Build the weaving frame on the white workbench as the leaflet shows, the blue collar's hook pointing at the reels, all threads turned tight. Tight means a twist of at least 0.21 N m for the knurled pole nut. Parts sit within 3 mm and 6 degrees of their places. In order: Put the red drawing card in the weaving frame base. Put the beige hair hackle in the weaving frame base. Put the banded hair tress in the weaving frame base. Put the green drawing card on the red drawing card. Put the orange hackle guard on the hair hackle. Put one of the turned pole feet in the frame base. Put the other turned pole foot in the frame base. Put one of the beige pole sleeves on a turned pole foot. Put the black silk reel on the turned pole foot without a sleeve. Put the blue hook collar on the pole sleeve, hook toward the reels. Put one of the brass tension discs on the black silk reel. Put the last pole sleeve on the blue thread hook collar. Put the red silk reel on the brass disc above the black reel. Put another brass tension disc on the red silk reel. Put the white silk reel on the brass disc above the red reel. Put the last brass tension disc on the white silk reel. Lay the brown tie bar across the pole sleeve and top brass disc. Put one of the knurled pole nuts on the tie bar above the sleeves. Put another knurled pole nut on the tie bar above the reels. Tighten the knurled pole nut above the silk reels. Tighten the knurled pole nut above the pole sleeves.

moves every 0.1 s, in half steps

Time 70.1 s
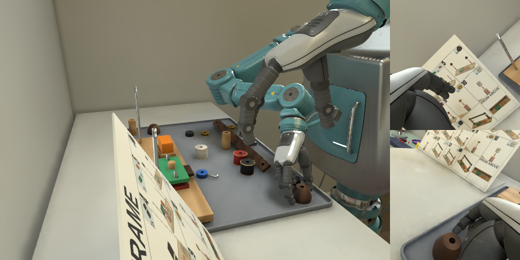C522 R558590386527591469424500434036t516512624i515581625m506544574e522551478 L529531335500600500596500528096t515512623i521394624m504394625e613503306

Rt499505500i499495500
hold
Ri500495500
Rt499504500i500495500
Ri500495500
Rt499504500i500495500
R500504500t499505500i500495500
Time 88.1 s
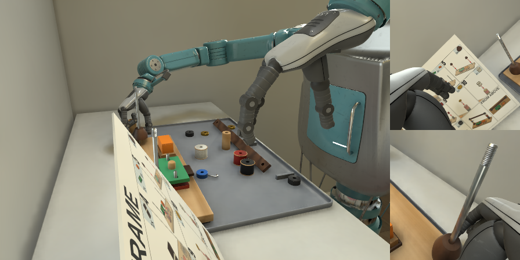C522 R456581448525591467420500440028t515516625i514573625m506545563e519531524 L529531335500600500596500528096t515512623i521394624m504394625e613503306

R500528500
R500512500
hold
hold
Rt500511498i502490498
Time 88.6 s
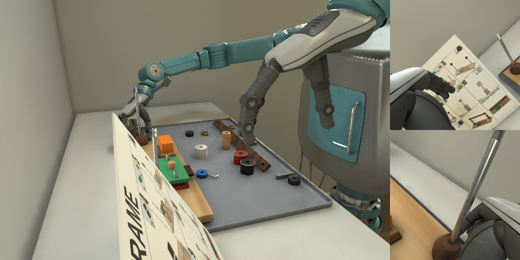C522 R456584448525591467420500440028t515516625i514573625m506545563e519533523 L529531335500600500596500528096t515512623i521394624m504394625e613503306

Rt500504500i501497500
Rt500499500i500501500
Ri499501500
Rt500498500i499502500
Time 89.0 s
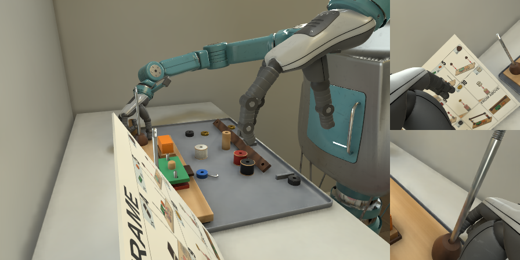C522 R456584448525591467420500440031t515514625i515575625m506545563e519533523 L529531335500600500596500528096t515512623i521394624m504394625e613503306

Rt500498500i500502500
Rt500495500i500504500
R500502500
Rt499494500
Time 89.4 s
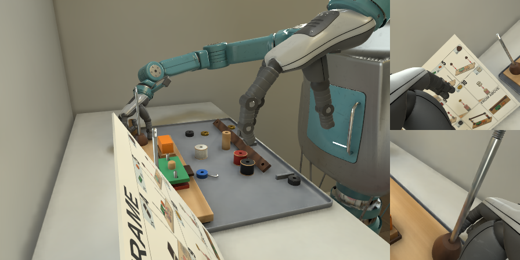C522 R456584448525591467420500440035t516512625i514578625m506545563e519533523 L529531335500600500596500528096t515512623i521394624m504394625e613503306

hold
R500500503t499496500
R491496514
R480490532
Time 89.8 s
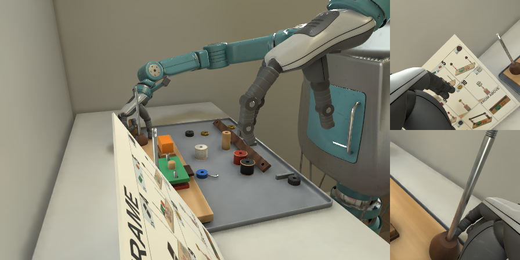C522 R455584450525591467420501440040t515507625i514579625m506545563e519533523 L529531335500600500596500528096t515512623i521394624m504394625e613503306

R470478554500506500500t499502500i500502500m500499503
R466470573500514500500t500505500m500500506e508480527
R469462588500522500500i501501500m500500506e516474542
R473462592501526501500t500504500m500500506e522476548
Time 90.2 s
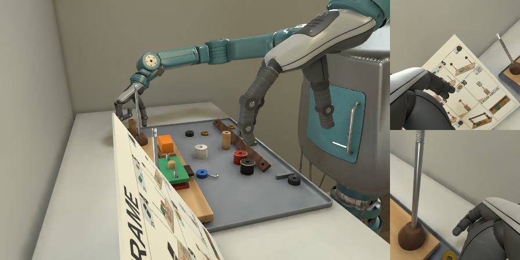C522 R448578466521591465414501450036t515511625i515580625m506544569e521530529 L529531335500600500596500528096t515512623i521394624m504394625e613503306

R477464591501528501500m500499505e523478547
R479472581501526501500m500499504e522482539
R484492557500518500500m500500503e513490523
R491512532500510500500e507502510
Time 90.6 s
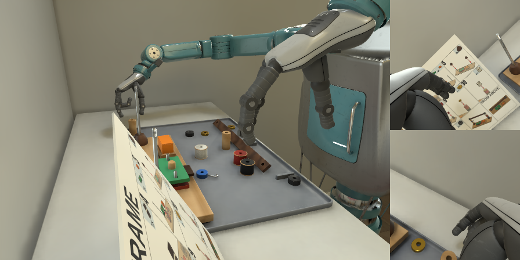C522 R444574480515591462407500463034t515513625i515580625m506544574e525526536 L529531335500600500596500528096t515512623i521394624m504394625e613503306

R495516512
hold
R500500500
hold
hold
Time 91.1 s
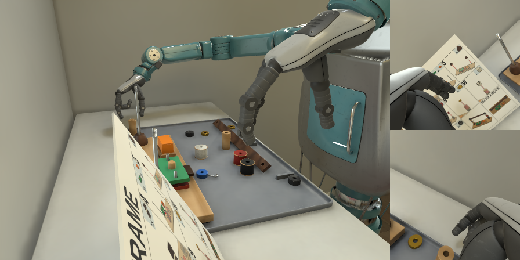C522 R444575481515591462407500464034t515513625i515580625m506544574e525527537 L529531335500600500596500528096t515512623i521394624m504394625e613503306

R501518499t500505500i500495500
R501538499
R501546499i500495500
R500538500t500504500i500496500
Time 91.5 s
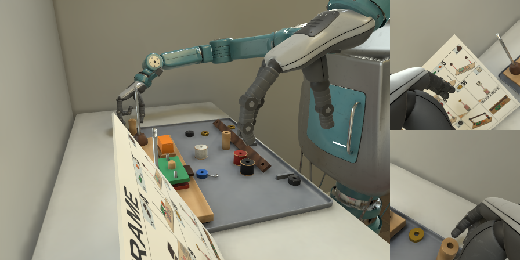C522 R444582481514591462407500464028t515517625i515575626m506544574e525529536 L529531335500600500596500528096t515512623i521394624m504394625e613503306

R500524500t500502500
Rt500506499i500493499m500500498
Rt500500499i500499500m499500500
Rt500505499i500495499m500500499
Rt500499500i500502500m500500501
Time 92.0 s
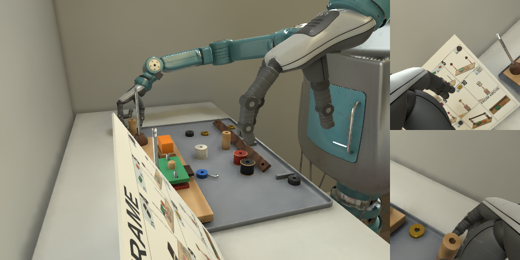C522 R444584481514591462407500464020t515522624i515570625m506544573e525531536 L529531335500600500596500528096t515512623i521394624m504394625e613503306

Rt500503500i500496500
Rt500503501
hold
Rt500504500i500496500
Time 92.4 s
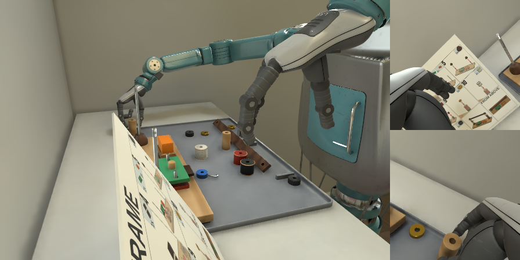C522 R444584481514591462407500464016t515524625i516567625m506544574e525531536 L529531335500600500596500528096t515512623i521394624m504394625e613503306

Rt500505500i500496500
Rt500505500i500496500
Rt500504500i500496500
Rt500502499i500498499
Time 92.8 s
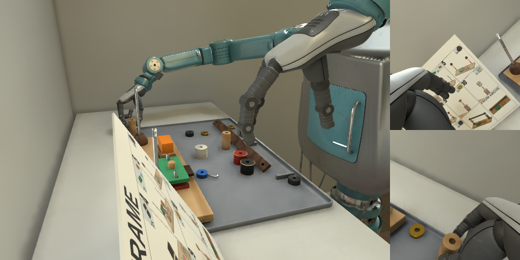C522 R444584481514591462407500464012t515528625i515565626m506544574e525531536 L529531335500600500596500528096t515512623i521394624m504394625e613503306

Rt500506498i500493498m500500499
Rt501511497i502489497m500500497
R501490499t501513497i502488497
R500470497m500500497
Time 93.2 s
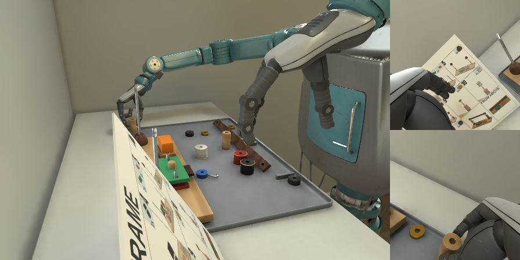C522 R444583481514591462407500464010t515529624i516563625m506544571e525531536 L529531335500600500596500528096t515512623i521394624m504394625e613503306

R499444490t501513497i501488497m500500497
R498422477i501488496m500500497
R499410460m500500497
R497406443500502500500e483456481
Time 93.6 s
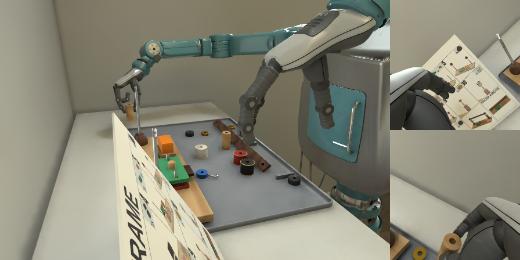C522 R444567475514591462406500465010t515529624i515563625m507544568e524525535 L529531335500600500596500528096t515512623i521394624m504394625e613503306

R498408432m500500497e479454471
R500412428e478456463
R504416424500502500500
R507422418m500500497
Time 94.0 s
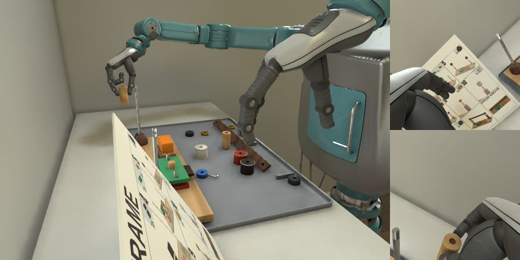C522 R444549460514591462406500466010t515529624i515563625m507544565e520516529 L529531335500600500596500528096t515512623i521394624m504394625e613503306

R513432413
R520442406500502500500
R529454401
R535464398e488468451
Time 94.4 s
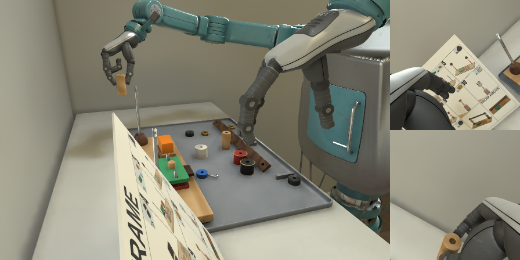C522 R449537440514591462406500467010t515529624i515563625m507544563e516510518 L529531335500600500596500528096t515512623i521394624m504394625e613503306

R541476399500502500500
R543484399
R545488398
R544488396499502501500
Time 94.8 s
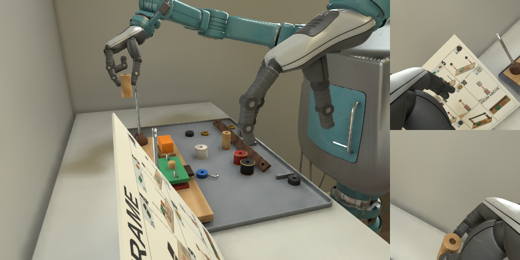C522 R458534419513591462405500468010t515529624i515563625m507544563e514505507 L529531335500600500596500528096t515512623i521394624m504394625e613503306

R545488395e495476429
R546488396500502500500e501474426
R545486398e504480421
R545488398500502500500e509484417
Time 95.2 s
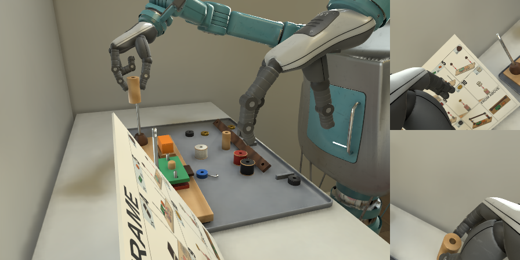C522 R468531397512592462405500470010t515529624i515563625m507544563e514500492 L529531335500600500596500528096t515512623i521394624m504394625e613503306

R544488396e515484412
R544488396499502501500
R543490399
R542490403500502500500
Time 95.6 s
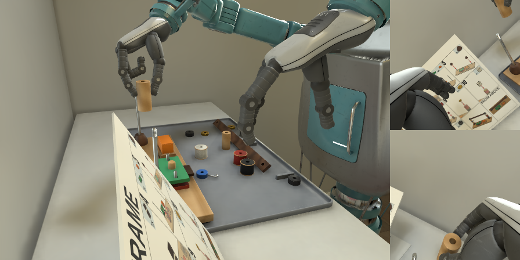C522 R476529379512591461404500471010t515529624i515563625m507544563e518498473 L529531335500600500596500528096t515512623i521394624m504394625e613503306

R535500423500502500500
R522518453
R508526479
hold
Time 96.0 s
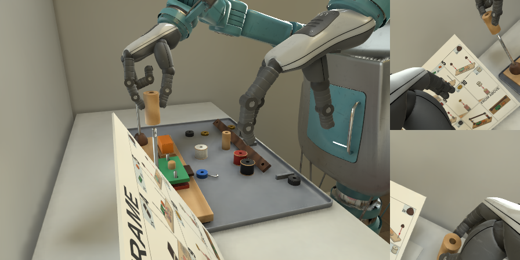C522 R481532367512591461404500471010t515529624i515563625m507544563e522499462 L529531335500600500596500528096t515512623i521394624m504394625e613503306

hold
hold
hold
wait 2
R501502501
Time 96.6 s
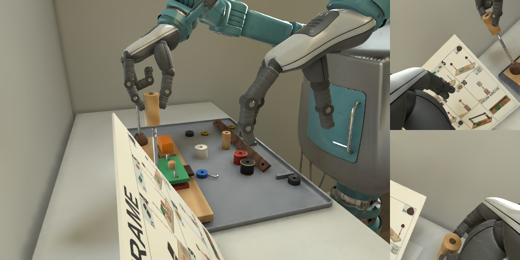C522 R481532367512591461404500471010t515529624i515563625m507544563e522500462 L529531335500600500596500528096t515512623i521394624m504394625e613503306

R501508501
R501512501
R501512499
R501512499
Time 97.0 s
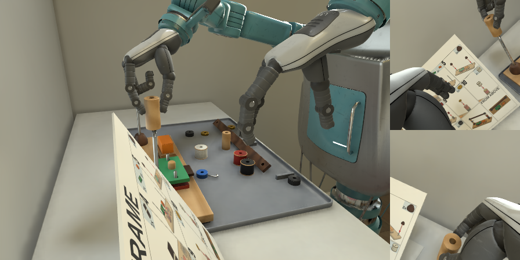C522 R481534367511591461404500471010t515529624i515563625m507544563e522501463 L529531335500600500596500528096t515512623i521394624m504394625e613503306

R501512499
R500508500
hold
hold
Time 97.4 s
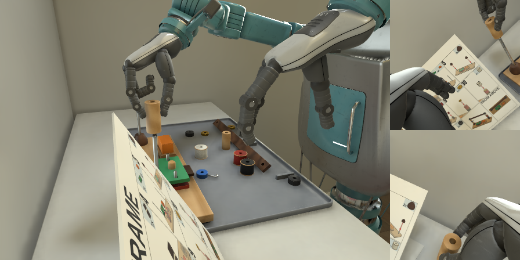C522 R481536367511591461404500471010t515529624i515563625m507544563e521501463 L529531335500600500596500528096t515512623i521394624m504394625e613503306

R500512500e499498499
R500528500
R500548500
R500562500
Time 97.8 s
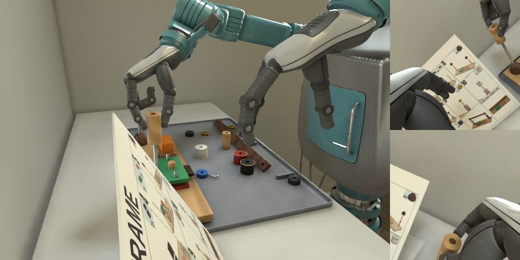C522 R481543367512591461404500471010t515529624i515563625m507544563e521503463 L529531335500600500596500528096t515512623i521394624m504394625e613503306

R500572500
R499576501e490550501
R500576500
R500576500
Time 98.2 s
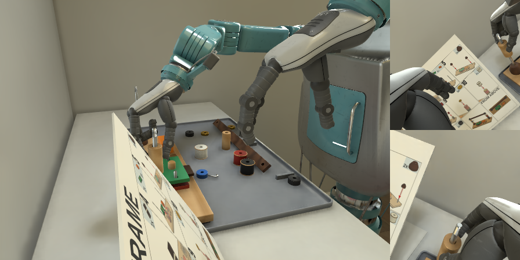C522 R481558367512591461404500471010t515529624i515563625m507544563e519512464 L529531335500600500596500528096t515512623i521394624m504394625e613503306

R501570501e497552500
R501562501e499548499
R500544500
R500528500
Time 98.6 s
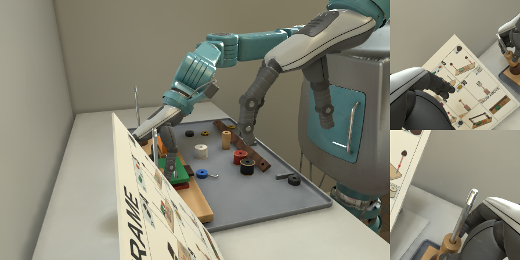C522 R481569367512591461404500471010t515529624i515563625m507544563e519521464 L529531335500600500596500528096t515512623i521394624m504394625e613503306

R500514500
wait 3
Rt501506499i501494499
Rt500501500i500499500
Rt500499500i500501500
Rt500498500i500501500
Rt500498500i500502500
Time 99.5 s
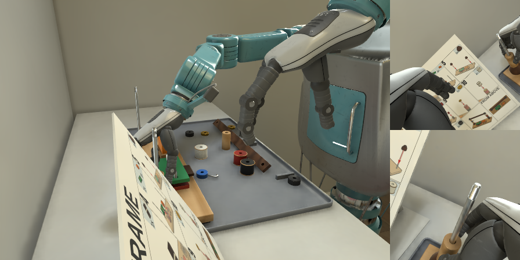C522 R481571367511591461404500471013t515527625i515565625m507544563e519522464 L529531335500600500596500528096t515512623i521394624m504394625e613503306

Rt500497500i500503500
Rt500496500i500504500
Rm500499504
Rt500498500i500502500m500500506
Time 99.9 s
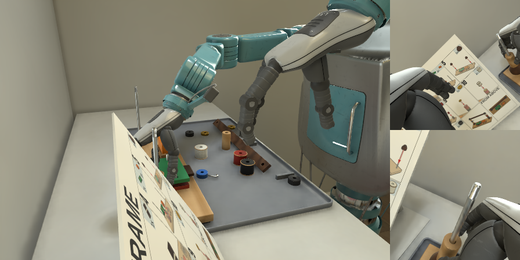C522 R481571367512591461404500471018t515523625i515569625m507543565e519522464 L529531335500600500596500528096t515512623i521394624m504394625e613503306

Ri500501500m500499507
R498496510i500501500m500500506
R493490528m500500502
R493480552501500499500m500500502
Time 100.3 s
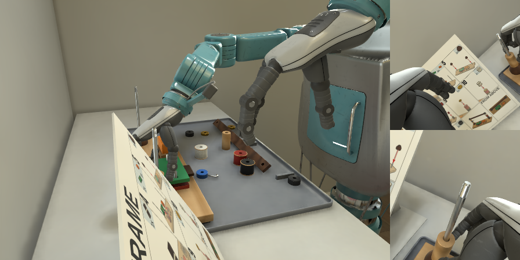C522 R480570371511591461404500471019t515523624i515570625m507543571e518522467 L529531335500600500596500528096t515512623i521394624m504394625e613503306

R500468578503498500500m500500502
R511458593504496502500
R519454599507494502500m500500502e482462602
R526452600508494500500m499501502e491456600
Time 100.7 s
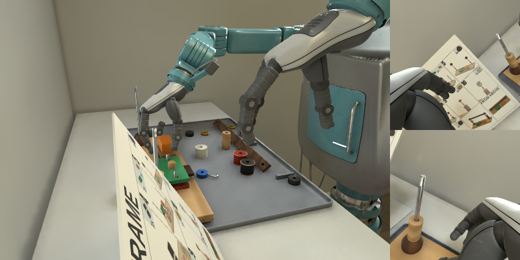C522 R482562387511593464405499469019t515523625i515570625m507543573e513516485 L529531335500600500596500528096t515512623i521394624m504394625e613503306

R529454601508494500500
R529452601508494500500
R527452602508494500500
R529452601508494500500
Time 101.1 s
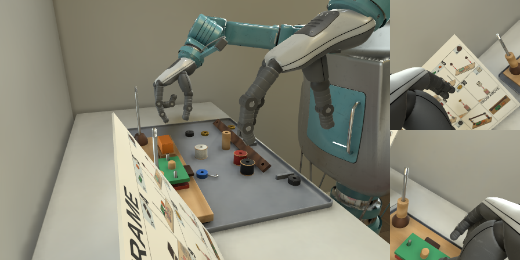C522 R488551411511595470406500465019t515523625i515571625m506544574e513510505 L529531335500600500596500528096t515512623i521394624m504394625e613503306

R527452599507494502500e525468591
R527452599508496503500
R527452602510496502500
R527452602508494500500
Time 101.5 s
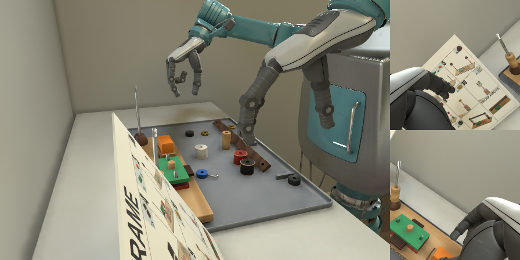C522 R494542432510596475407500463019t515523625i515571625m506544574e519504524 L529531335500600500596500528096t515512623i521394624m504394625e613503306

R527452599507494502500
R527452599507494502500
R528454596508494503500
R523460582508494500500
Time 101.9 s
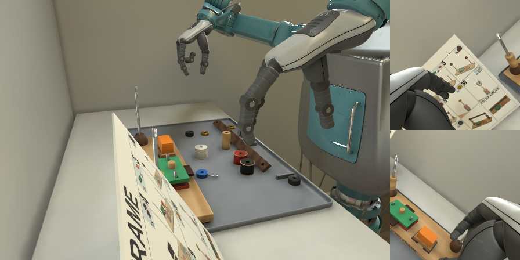C522 R499532452508598480409499459019t515523625i515571625m506544574e529503541 L529531335500600500596500528096t515512623i521394624m504394625e613503306

R517470560506496500500
R509480537
R505490517
hold
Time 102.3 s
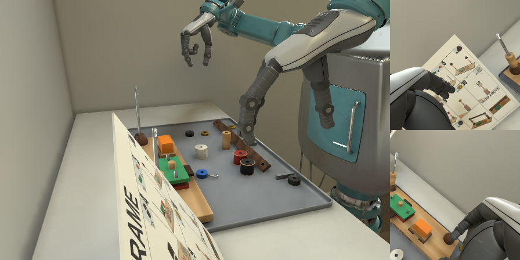C522 R501529459508598481409500458019t515523625i515571625m506544574e535504547 L529531335500600500596500528096t515512623i521394624m504394625e613503306

hold
hold
B500496500
B500483500
B500467500
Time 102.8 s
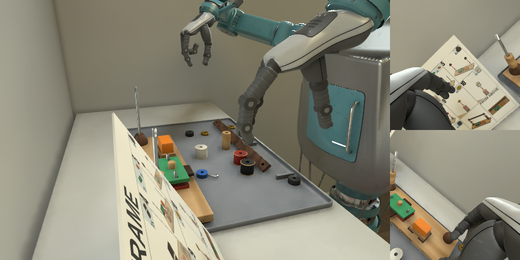C522 R501528460508598482409500458019t515523625i515571625m506544574e534503549 L529531337500600501596500528096t515512623i521394624m504394625e613503308

R497502508500500500500 B500455500
B500452499
B500458499
B500472500
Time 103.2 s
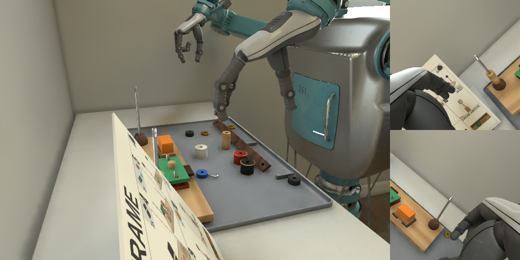C522 R495529481508598482409500458019t515523625i515571625m506544574e528503568 L523531357500600500596500528096t515512623i521394624m504394625e607503327

hold
hold
R503500492 B500500500
R508508485499498499500t501494500i500506500
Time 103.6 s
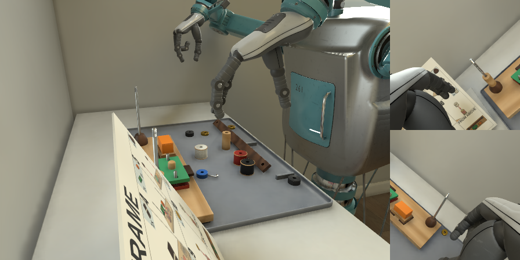C522 R494529482508598482409500458019t515523625i515571625m506544574e527503571 L522531359500600500596500528096t515512623i521394624m504394625e606503330

R515520475496494498500t501493500i500507500
R527534449496490498500t500494500
R536544430496488498500
R541552426494486497500
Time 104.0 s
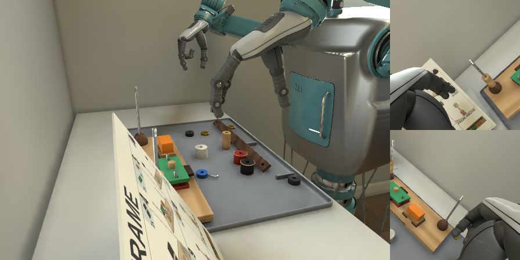C522 R499535473511597480412500452029t515517625i515577626m506544574e523504566 L522531359500600500596500528096t515512623i521394624m504394625e606503330

R541554423493484495500t500499500
R542554419493484495500e460512444
R544554417493486495500e461514441
R544554420492486497500e464518436
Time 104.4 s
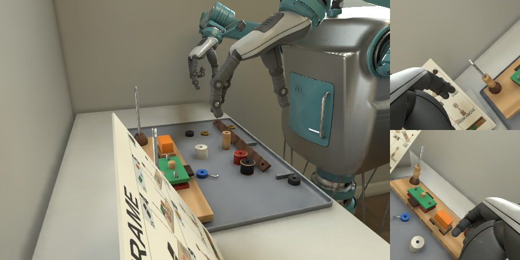C522 R508546457516596478418501443030t515516625i515578626m506544574e515507555 L522531360500600500596500528096t515512623i521394624m504394625e606503330

R544554420493486495500
R544556420494484497500
R542554419494484497500
R542554421493484495500
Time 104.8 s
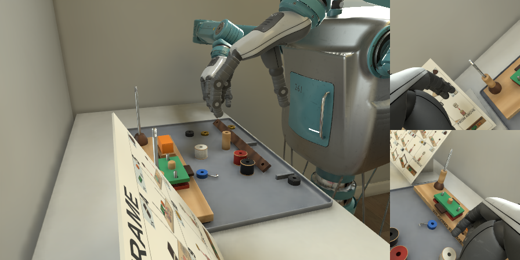C522 R518558440521595476425500434030t515516625i515578626m506544574e508513540 L522531360500600500596500528096t515512623i521394624m504394625e606503330

R542554421493486495500e483538421
R544556420493486495500e487538420
R542554419495486494500
R539554424495486494500
